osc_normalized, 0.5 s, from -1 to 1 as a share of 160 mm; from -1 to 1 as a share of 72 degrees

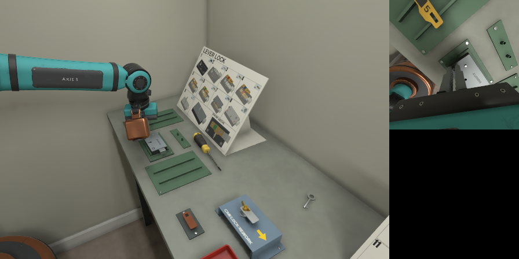R 696 -287 42, 1 0 -100, 62 -79 1, 7. Camera 190 -865 574, 68 47 -57, 56 -83 -2

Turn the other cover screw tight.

[-0.001, -0.006, -0.001, 0.000, 0.004, -0.505, 0.59]
